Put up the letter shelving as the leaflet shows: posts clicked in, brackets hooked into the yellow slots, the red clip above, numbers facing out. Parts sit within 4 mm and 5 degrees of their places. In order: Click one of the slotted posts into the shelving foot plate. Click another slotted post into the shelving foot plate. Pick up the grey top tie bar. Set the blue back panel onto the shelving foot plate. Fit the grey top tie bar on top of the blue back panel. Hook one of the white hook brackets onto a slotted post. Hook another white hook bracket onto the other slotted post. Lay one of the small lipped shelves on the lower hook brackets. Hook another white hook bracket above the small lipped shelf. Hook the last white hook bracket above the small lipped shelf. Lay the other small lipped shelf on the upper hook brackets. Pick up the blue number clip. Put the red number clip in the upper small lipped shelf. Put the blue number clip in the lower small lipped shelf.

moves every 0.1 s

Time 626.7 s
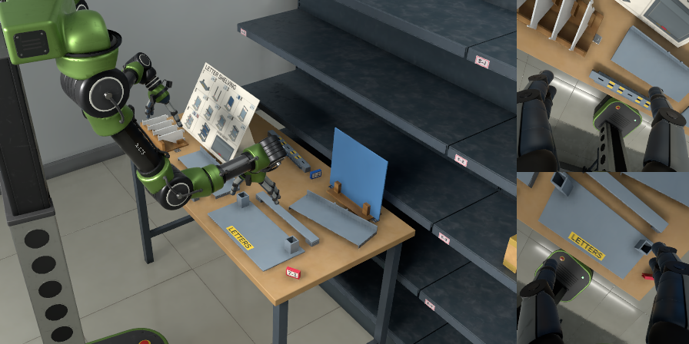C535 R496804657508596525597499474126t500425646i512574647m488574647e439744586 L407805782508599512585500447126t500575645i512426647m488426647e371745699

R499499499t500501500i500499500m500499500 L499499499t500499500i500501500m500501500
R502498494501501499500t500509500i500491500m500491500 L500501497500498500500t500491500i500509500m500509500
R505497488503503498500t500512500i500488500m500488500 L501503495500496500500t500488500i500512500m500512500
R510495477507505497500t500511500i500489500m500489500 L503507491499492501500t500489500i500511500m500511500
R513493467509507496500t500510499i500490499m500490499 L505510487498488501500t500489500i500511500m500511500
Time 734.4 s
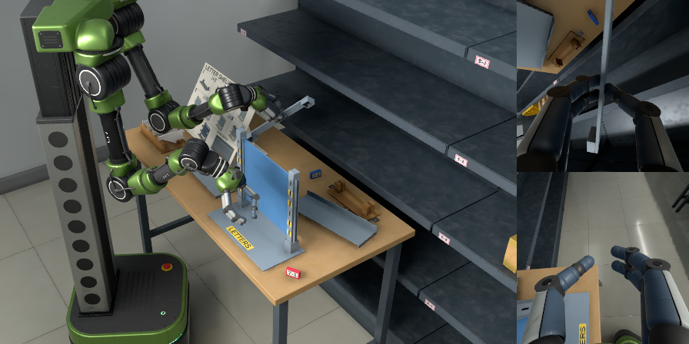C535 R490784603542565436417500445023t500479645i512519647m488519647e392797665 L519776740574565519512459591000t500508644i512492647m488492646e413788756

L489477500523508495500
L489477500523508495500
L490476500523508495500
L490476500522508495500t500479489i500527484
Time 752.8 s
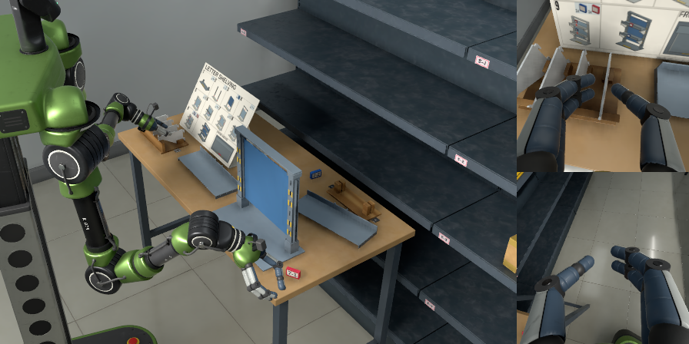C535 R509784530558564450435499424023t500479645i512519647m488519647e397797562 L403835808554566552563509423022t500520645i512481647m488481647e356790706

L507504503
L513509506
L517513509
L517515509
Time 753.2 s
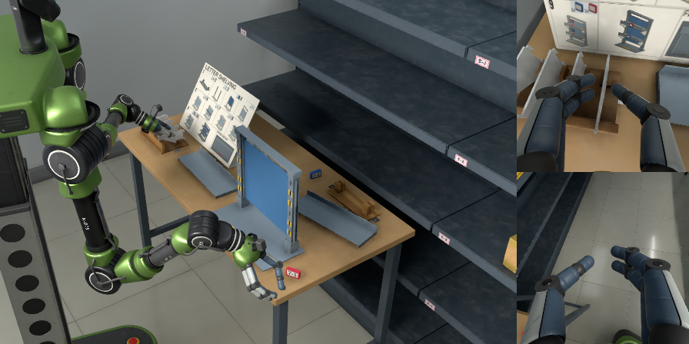C535 R509784530558564450435499424023t500479645i512519647m488519647e397797562 L406837810554566552563509423022t500520645i512481647m488481647e357789709

L513513508
L510510506
L506505503
hold
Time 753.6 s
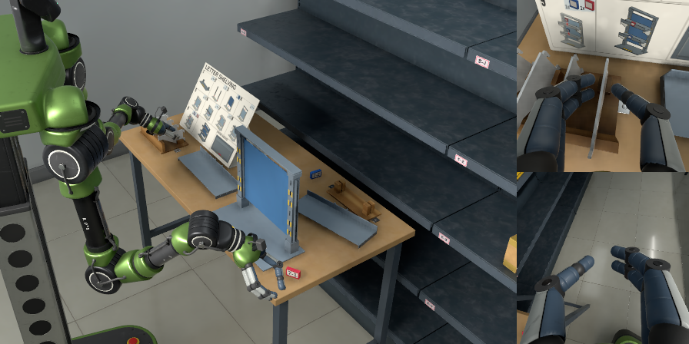C535 R509783530558564450435499424023t500479645i512519647m488519647e397797562 L410841812554566552563509423022t500520645i512481647m488481647e359787712

hold
hold
Lt500496500i500505500m500505500
Lm500506500
Lt500496500i500506500m500506500
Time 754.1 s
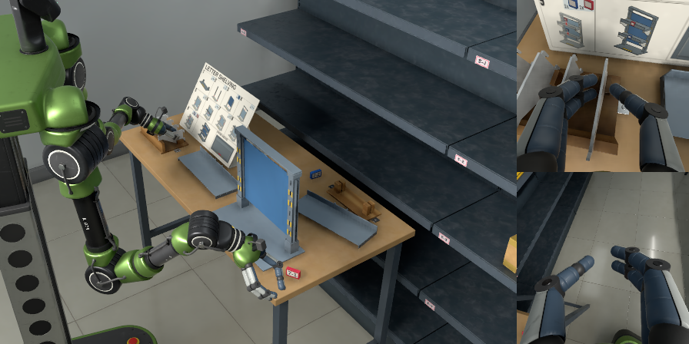C535 R509784530558564450435499424023t500479645i512519647m488519647e397797562 L410841812554566552563509423015t500517645i512485647m488485647e359787712

Lt500496501i500506500m500506500
Lt500496501i500506500m500506500
Lt500495500i500506500m500506500
Lt500494500i500506500m500506500
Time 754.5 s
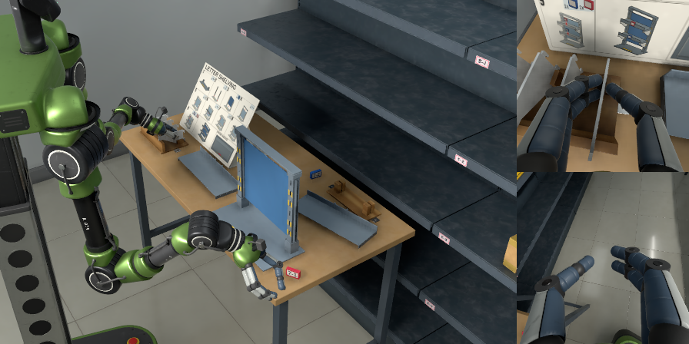C535 R509784530558564450435499424023t500479645i512519647m488519647e397797562 L410841812554566552563509423003t500512646i512491647m488492647e359787712

Lt500494500i500505500
Lt500499499i500501499m500502499
L499496500t500489494i500509495m500510495
L499491500t500479488i500517491m500518490
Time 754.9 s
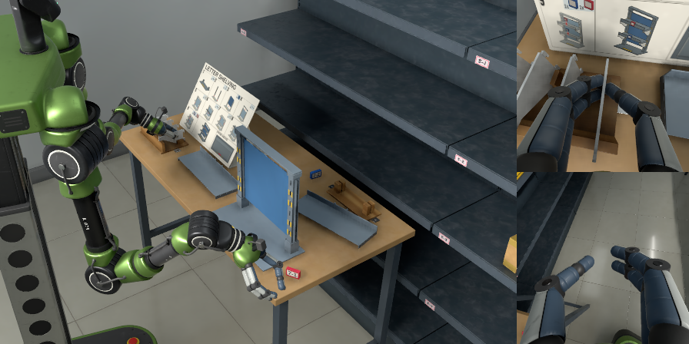C535 R509784530558564450435499424023t500479645i512519647m488519647e397797562 L410841812554566552563509423000t500510645i512494646m488494647e359787712

L499483500t500472483i500522488m500523487
L500477499t500474484
L500474499
L500475499
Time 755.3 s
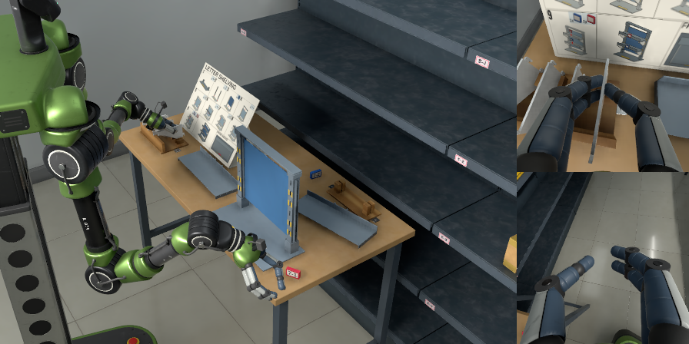C535 R509783530558564450435499424023t500479645i512519647m488519647e397797562 L410834812554566552563509423000t500508644i512494646m488494646e359787711

L500482500
hold
L500495500500500500500
hold
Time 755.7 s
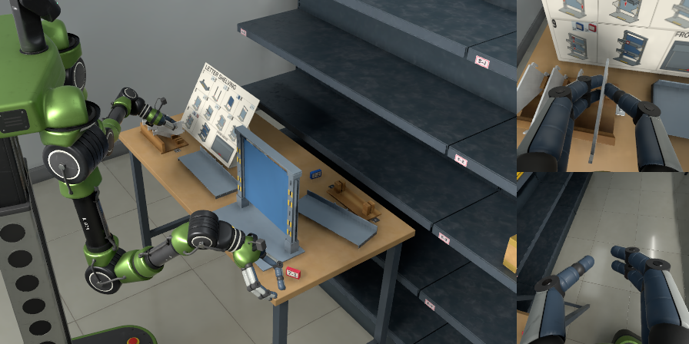C535 R509784530558564450435499424023t500479645i512519647m488519647e397797562 L410831813554566552564509423000t500508644i512494646m488494646e359787711

hold
hold
L504498491500499500500
L509496482
L516494469500498501500
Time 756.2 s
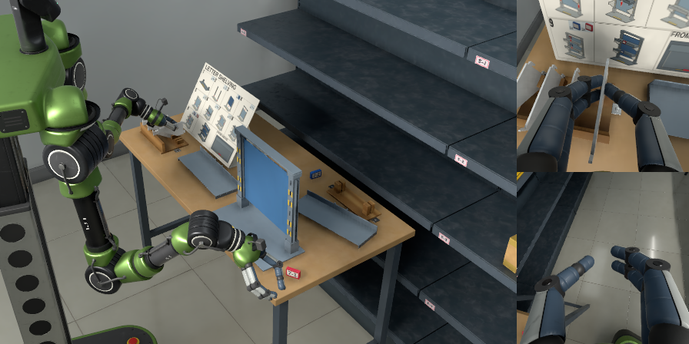C535 R509783530558564450435499424023t500479645i512519647m488519647e397797562 L412831810553567553564509424000t500508644i512494646m488494646e359788709

L522492460500497501500
L527492449500495501500
L531492442500495501500
L533493436500494501500
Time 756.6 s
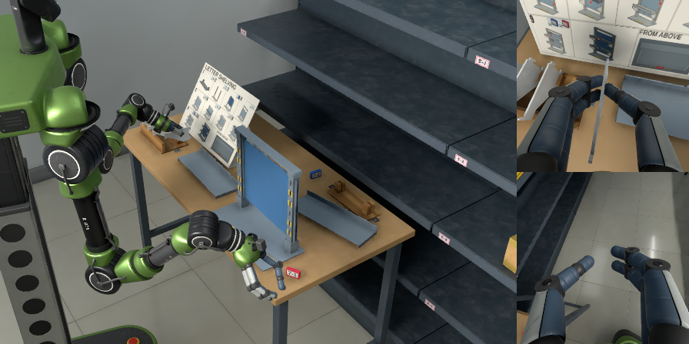C535 R509784530558564450435499424023t500479645i512519647m488519647e397797562 L421829794549568555568510427000t500508644i512494646m488494646e360794695

L534495434500494501500
L533496433500494500500
L533496434500494500500
L532496434499495500500
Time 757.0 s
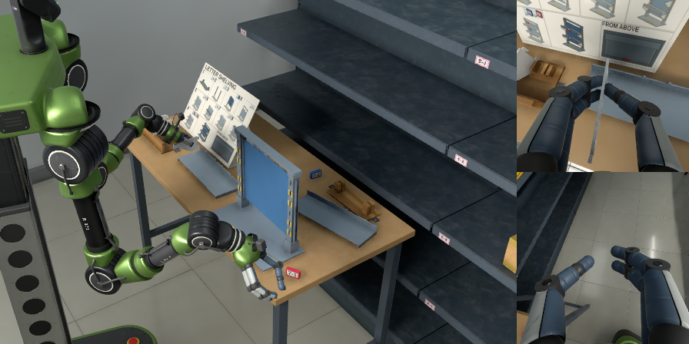C535 R509784530558564450435499424023t500479645i512519647m488519647e397797562 L430828775545568558572511432000t500508644i512494646m488494646e357797677

L532495434499495500500
L532495433499495500500
L531495433500496500500
L531495432500496499500
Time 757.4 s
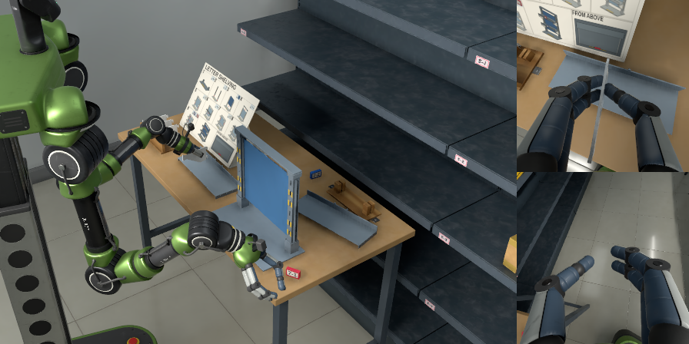C535 R509784530558564450435499424023t500479645i512519647m488519647e397797562 L442826751540569560576511436000t500508644i512494646m488494646e351798665

L530496432500496499500
L529496432500496498500
L529497432500496498500
L528497432499497498500
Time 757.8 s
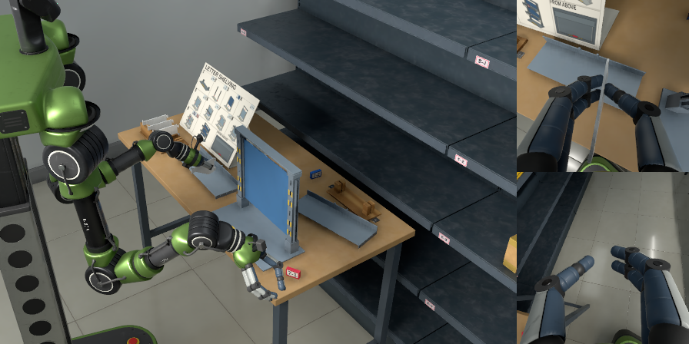C535 R509784530558564450435499424023t500479645i512519647m488519647e397797562 L451825730537569562580511441000t500508644i512494646m488494646e343797662

L528496432499497497500
L528496432499498497500
L527497433499498497500t500476486m500523487
L526498437499498497500
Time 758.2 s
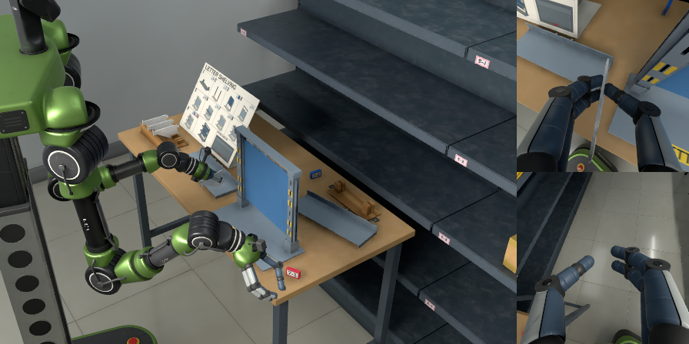C535 R509784530558564450435499424023t500479645i512519647m488519647e397797562 L460824708537568563582508443000t500508644i512494646m488494646e341797665

L524498444499498497500
L524498460500498497500
L524498476
L522499492
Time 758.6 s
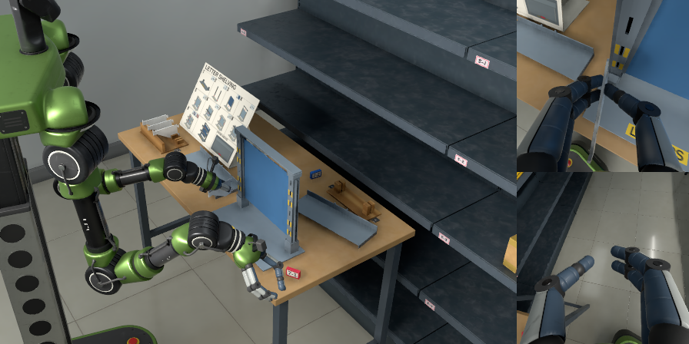C535 R509784530558564450435500424023t500479645i512519647m488519647e397797562 L468824695538567564583506445000t500508644i512494646m488494646e346797668

L517499502499500499500
L511499506
hold
hold
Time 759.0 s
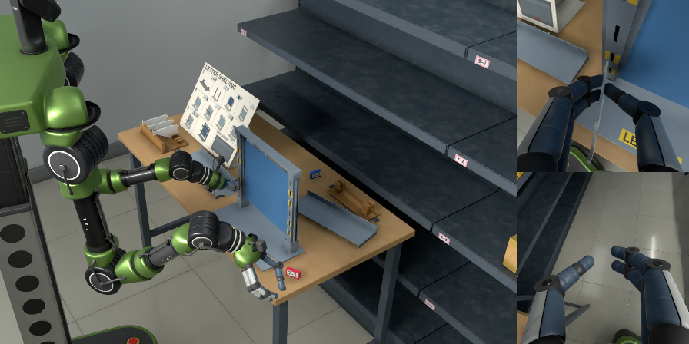C535 R509784530558565450435500424023t500479645i512519647m488519647e397797562 L472824697538567564583505445000t500508644i512494646m488494646e351798668

hold
hold
L500498500501500500500
L502498500502499500500
L503498501
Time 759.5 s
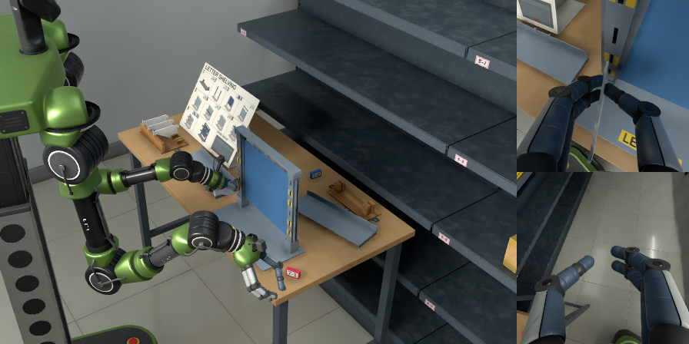C535 R509784530558565450435500424023t500479645i512519647m488519647e397797562 L473824697538566565583506445000t500508644i512494646m488494646e351798668

hold
L502499502
L501500502
hold
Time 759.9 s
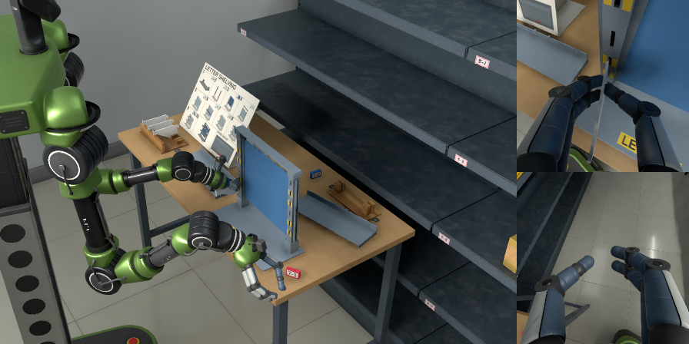C535 R509784530558565450435500424023t500479645i512519647m488519647e397797562 L473824697537566565584506446000t500508644i512494646m488494646e352798668

L500499501
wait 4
L499499500
L500499499
L501499498
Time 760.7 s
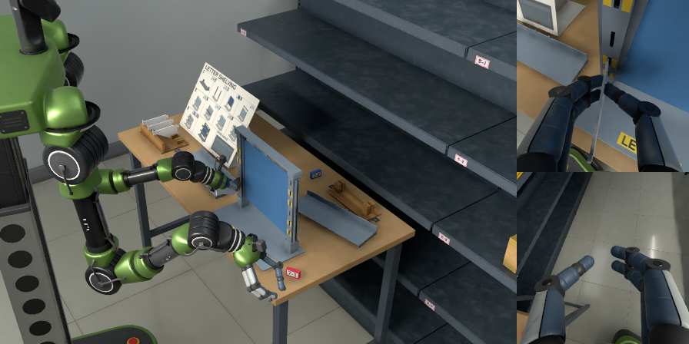C535 R509784530558565450435500424023t500479645i512519647m488519647e397797562 L474824697537566565584506446000t500508644i512494646m488494646e352798669

L501500497
L501500497500501500500
L500500498500503500500
L499500500500507500500
